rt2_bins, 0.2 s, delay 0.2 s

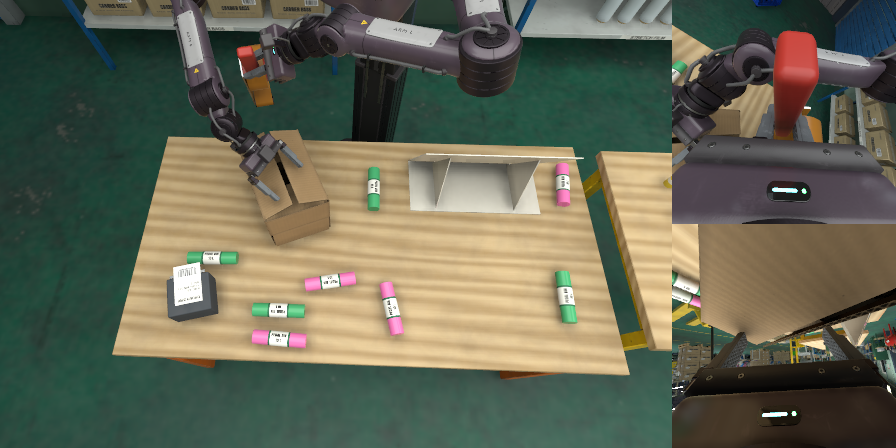R 502 19 229, -2 75 -66, -100 -2 0, 110. L 390 -132 455, 29 -78 -56, -66 -58 47, 22. Base. Camera 898 418 1153, -35 -21 -91, -51 86 -1

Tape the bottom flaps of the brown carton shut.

0 128 128 123 128 128 128 0 121 116 102 148 108 138 255 128 128 128
